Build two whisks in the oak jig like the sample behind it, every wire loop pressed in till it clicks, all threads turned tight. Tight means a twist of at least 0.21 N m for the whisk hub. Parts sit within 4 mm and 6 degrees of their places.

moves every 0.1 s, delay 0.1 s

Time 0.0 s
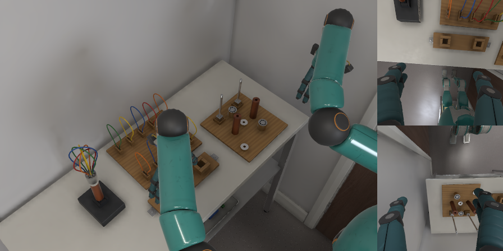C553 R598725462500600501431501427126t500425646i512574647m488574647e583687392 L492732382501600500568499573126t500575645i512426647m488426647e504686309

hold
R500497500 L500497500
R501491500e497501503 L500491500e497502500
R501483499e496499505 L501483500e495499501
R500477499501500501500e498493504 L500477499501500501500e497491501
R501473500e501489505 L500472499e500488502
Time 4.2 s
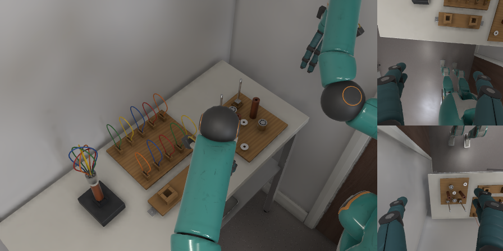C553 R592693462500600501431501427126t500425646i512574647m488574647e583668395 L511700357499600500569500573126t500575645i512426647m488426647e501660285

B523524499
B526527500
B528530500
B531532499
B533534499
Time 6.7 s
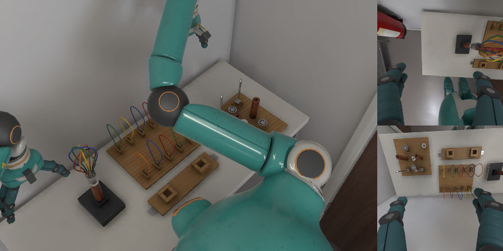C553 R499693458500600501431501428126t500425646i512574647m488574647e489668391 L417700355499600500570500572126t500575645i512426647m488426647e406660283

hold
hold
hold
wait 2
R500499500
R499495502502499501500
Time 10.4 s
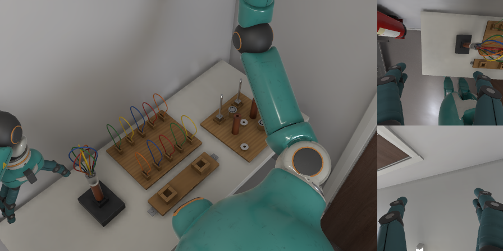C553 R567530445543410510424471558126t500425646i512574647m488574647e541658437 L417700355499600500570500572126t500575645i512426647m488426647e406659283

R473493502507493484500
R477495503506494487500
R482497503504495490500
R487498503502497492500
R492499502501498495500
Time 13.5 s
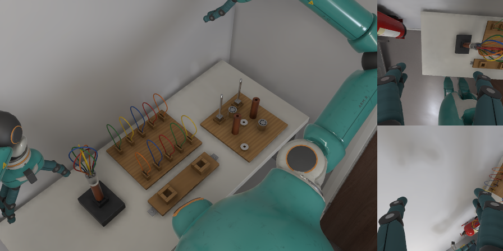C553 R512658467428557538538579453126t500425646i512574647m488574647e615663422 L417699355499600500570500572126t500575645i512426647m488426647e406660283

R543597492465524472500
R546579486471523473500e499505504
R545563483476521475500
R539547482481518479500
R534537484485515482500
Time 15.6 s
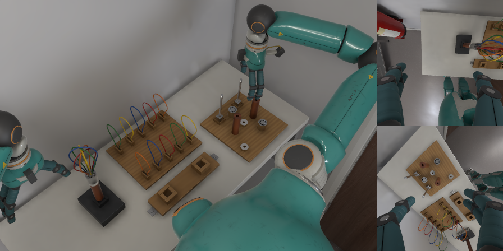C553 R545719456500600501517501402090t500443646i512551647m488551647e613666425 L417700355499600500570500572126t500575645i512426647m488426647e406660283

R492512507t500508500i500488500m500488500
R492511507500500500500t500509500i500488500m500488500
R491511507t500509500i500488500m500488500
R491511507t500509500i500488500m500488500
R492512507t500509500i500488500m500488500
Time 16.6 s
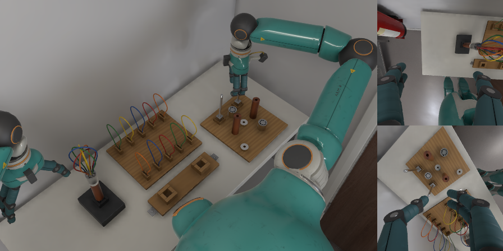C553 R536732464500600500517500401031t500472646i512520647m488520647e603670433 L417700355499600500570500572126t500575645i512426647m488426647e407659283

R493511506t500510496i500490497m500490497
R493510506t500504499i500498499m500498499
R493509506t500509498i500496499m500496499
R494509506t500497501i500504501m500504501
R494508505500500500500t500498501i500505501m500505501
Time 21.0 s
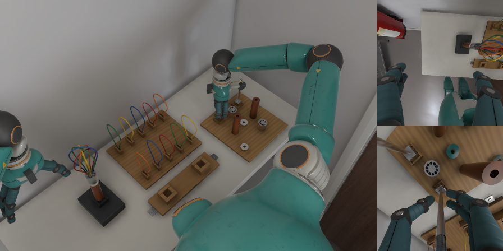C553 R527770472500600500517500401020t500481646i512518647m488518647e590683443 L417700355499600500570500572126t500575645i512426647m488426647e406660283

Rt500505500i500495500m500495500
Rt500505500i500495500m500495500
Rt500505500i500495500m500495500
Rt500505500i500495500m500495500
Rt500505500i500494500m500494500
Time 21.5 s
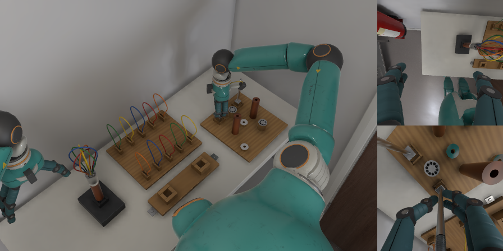C553 R527770472500600500517500401005t500489646i512511647m488511647e590683443 L417700355499600500570500572126t500575645i512426647m488426647e406660283

Rt500505500i500494500m500494500
R500496500t500501499i500498499m500499499
R500490500t500504497i500496497m500498498
R500484500t500507496i500493496m500497498
R500479500t500508496i500492496m500496498
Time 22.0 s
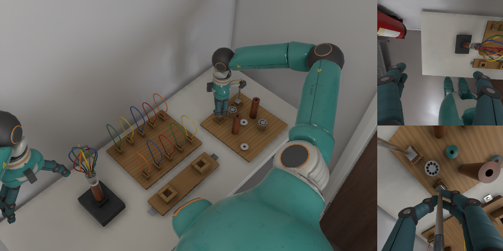C553 R527767472500600500517500401000t500492645i512510647m488506645e591682442 L417700355499600500570500572126t500575645i512426647m488426647e406660283

R500479500i500492497
R500485500499500500500
R500492500t500506498
R500497500
R500499500
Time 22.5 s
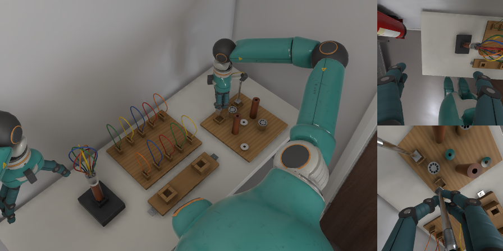C553 R527760472500600499517499401000t500493645i512510647m488504644e592680441 L417700355499600500570500572126t500575645i512426647m488426647e406660283

hold
Ri500490496m500498499
hold
hold
R496491492
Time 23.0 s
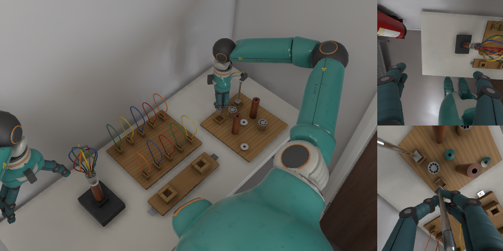C553 R527760472500600499517499401000t500493645i512510647m488504644e592680441 L417700355499600500570500572126t500575645i512426647m488426647e406660283

R491482484500501500500
R485472475500502499500
R482467469499502499500
R481464467499502499500
R480465466499502499500
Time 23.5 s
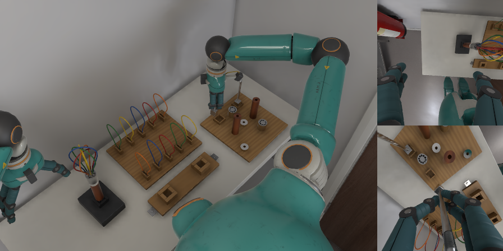C553 R519745459501600499514499401000t500493645i512510647m488503644e591676441 L417700355499600500570500572126t500575645i512426647m488426647e406660283

R478471463498503499500e485491503
R477479460498503499500e481492504
R475490457498503499500e476497506
R474500455498503499500e471501507
R474509456499503499500e468504507
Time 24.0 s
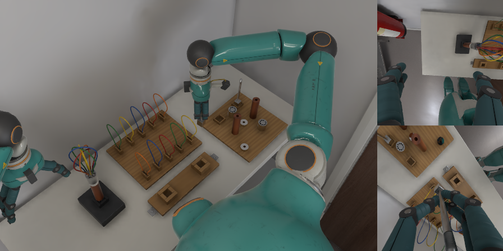C553 R507737437503600497508496400000t500493645i512510647m488503644e579673444 L417700355499600500570500572126t500575645i512426647m488426647e406660283

R475516457499503499500e465507507
R476522458498503499500e463511506
R475523459498503500500e461512504
R475522460498503500500
R477525459498503499500
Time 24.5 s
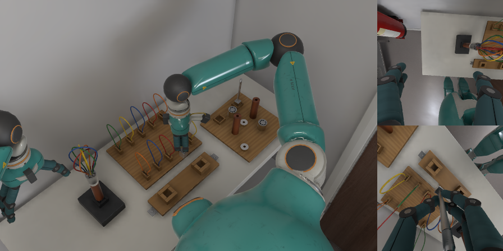C553 R493748414505600494503494400000t500493645i512510647m488503644e559679446 L417700355499600500570500572126t500575645i512426647m488426647e406660283

R478522462499503499500
R479521464499502500500
R483519471498502500500
R488516478
R493512488
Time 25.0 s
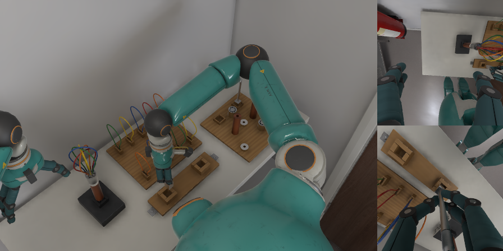C553 R483759397506600492499492400000t500493645i512510647m488503644e540687444 L416700355499600500570500572126t500575645i512426647m488426647e406660283

R497509496
R500506500
hold
hold
hold
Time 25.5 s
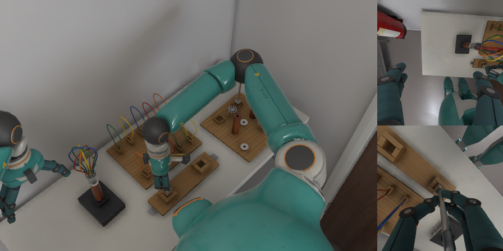C553 R483761396505600492499492400000t500493645i512510647m488503644e539689443 L417700355499600500570500572126t500575645i512426647m488426647e406660283

hold
R500503502500502500500
R500505503500503500500
R501505502
R500504501
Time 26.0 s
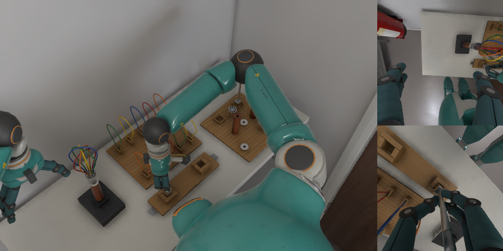C553 R483763397505600492496492400000t500493645i512510647m488503644e539690444 L417700355499600500570500572126t500575645i512426647m488426647e406660283

R500503500
R500503499
R500503499
R500502500
hold
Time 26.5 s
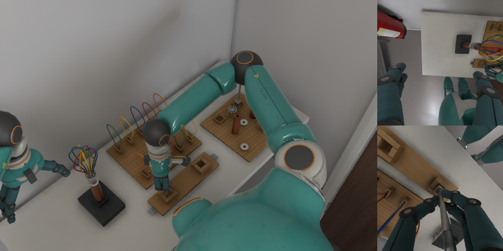C553 R483765396505600492496492400000t500493645i512510647m488503644e539691444 L417700355499600500570500572126t500575645i512426647m488426647e406660283

hold
R500500500
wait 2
Rt500505498i500489495
R500500500
R500505500
R500510500
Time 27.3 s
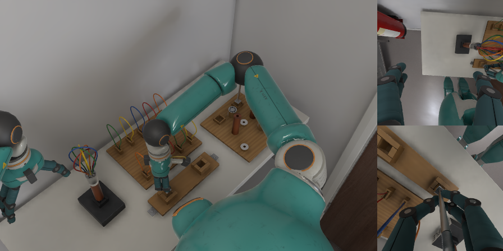C553 R483765397505600492496492400000t500493645i512509647m488503644e539691444 L417700355499600500570500572126t500575645i512426647m488426647e406660283

R500511500
R500508500
R500505500
hold
hold
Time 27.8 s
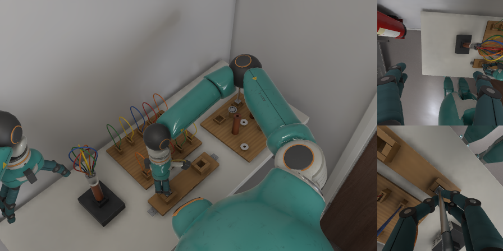C553 R483770396505600492496492400000t500493645i512509647m488503644e539693443 L417700355499600500570500572126t500575645i512426647m488426647e406660283

Rt500504499i500492497m500499500
Rt500501500i500497499
Rt500499500i500501500m500501500
Rt500498500i500502500m500502500
Rt500496500i500503500m500504500
Rt500495500i500504500m500505500
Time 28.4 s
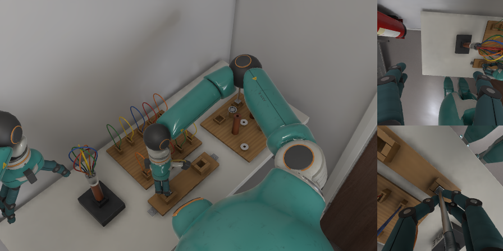C553 R483770397505600492496492400001t500490645i512512647m488505645e539694443 L417700355499600500570500572126t500575645i512426647m488426647e406660283

Rt500490500i500509499m500511501
Ri500506499m500511501
Rt500494500m500509502
Ri500501500
hold
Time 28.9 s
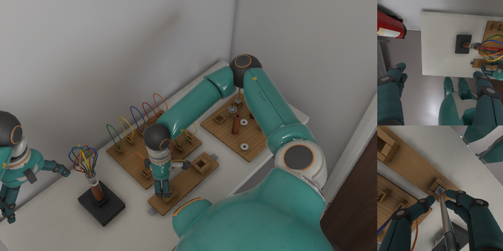C553 R483770397505600492496492400021t500480645i512519646m488518647e539694444 L417700355499600500570500572126t500575645i512426647m488426647e406660283

hold
Rm500501500
hold
R500498500
R500487500e501489500
R500474500e502482500
R500461500e504476500
R501453500e505473500
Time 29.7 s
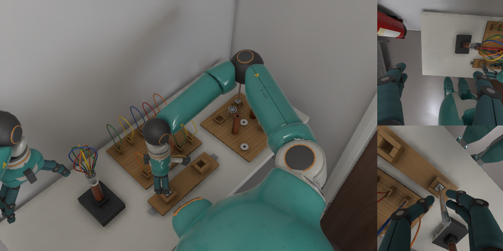C553 R483760397505600492496492400022t500480645i512519646m488519647e540687444 L417700354499600500570500572126t500575645i512426647m488426647e406659283

R502449502
R505454507
R514471521
R524490536501500500500
R530501544
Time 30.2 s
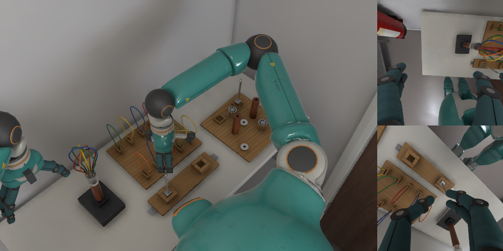C553 R489741405505600493496493400022t500480645i512519646m488519647e551677445 L416700354500600500570500572126t500575645i512426647m488426647e406660283

R531502545501500500500
R530501544501500501500
R529501544502500501500
R529501545e540494494
R530501545502500500500
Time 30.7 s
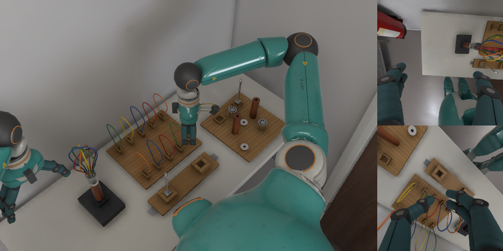C553 R505742429503600494496494400022t500480645i512519646m488519647e577676445 L417700354499600500570500572126t500575645i512426647m488426647e406659283

R530500544
R530501544501500500500
R529501544502500500500
R530501544502500501500
R530501544
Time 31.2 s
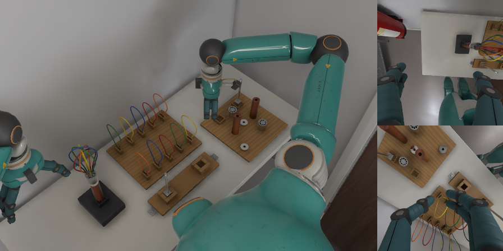C553 R521742453502600496496496400022t500480645i512519646m488519647e593674440 L417700355499600500570500572126t500575645i512426647m488426647e406659283

R530501544502500500500
R529501544502500500500
R529500544
R529500542502500501500
R527501539
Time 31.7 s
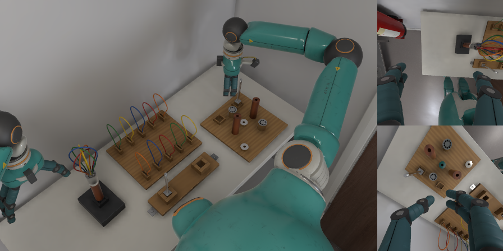C553 R537742477501600498496498400022t500480645i512519646m488519647e599674437 L417700355499600500570500572126t500575645i512426647m488426647e406659283

R522501533
R517501526
R511500517501500500500
R506500510e499497500
R502500504
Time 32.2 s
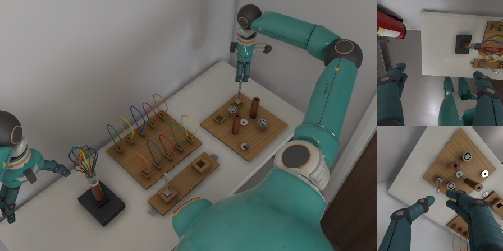C553 R545743489500600499496499400022t500480645i512519646m488519647e598675438 L417700355499600500570500572126t500575645i512426647m488426647e406659283

hold
hold
hold
hold
R499512501
R497524501
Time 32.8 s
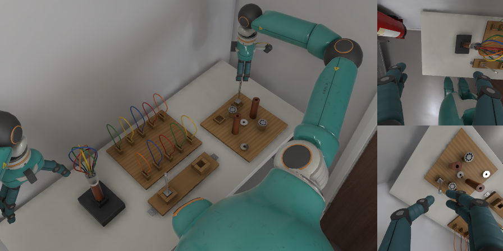C553 R546743490500600500496500400022t500480645i512519646m488519647e598675438 L417700355499600500570500572126t500575645i512426647m488426647e406660283

R498533501
R499536501
R500537500
R500534499
R500528500
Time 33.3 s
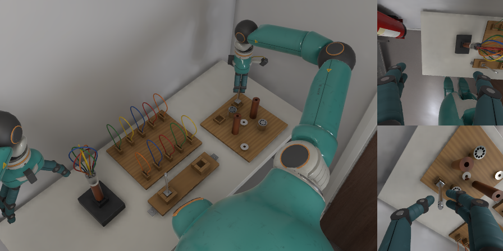C553 R545761490500600499496499400022t500480645i512519646m488519647e595681440 L417700355499600500570500572126t500575645i512426647m488426647e406660283

R499521500
R500514500
R500510500
hold
R500502500
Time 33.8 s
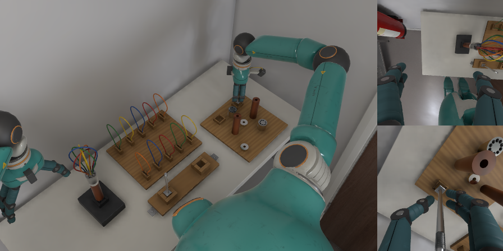C553 R545770490500600499496499400022t500480645i512519646m488519647e594684441 L417700355499600500570500572126t500575645i512426647m488426647e406660283

R500500500
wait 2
Rt500505500i500496500m500495500
hold
Rt500505500i500496500m500495500
Rt500505500i500496500m500495500
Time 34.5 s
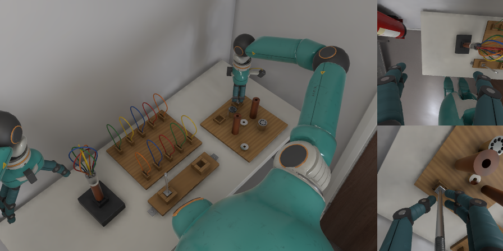C553 R545771490500600499496499400013t500485645i512516646m488514647e594684441 L417700355499600500570500572126t500575645i512426647m488426647e406660283

Rt500505500i500496500m500495500
Rt500505500i500496500m500495500
Rt500505500i500495500m500495500
Rt500505500i500495500m500495500
Rt500500499i500495500m500495500
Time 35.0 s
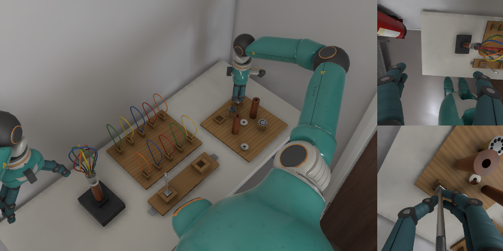C553 R545770490500600500496500400001t500491646i512511647m488507647e594684441 L417700355499600500570500572126t500575645i512426647m488426647e406660283

Rt500502499i500498499m500498499
Rt500506497i500496498m500497498
Rt500510496i500495497m500496497
R500496500t500508496i500494497
R500490500t500507497i500492497m500497499
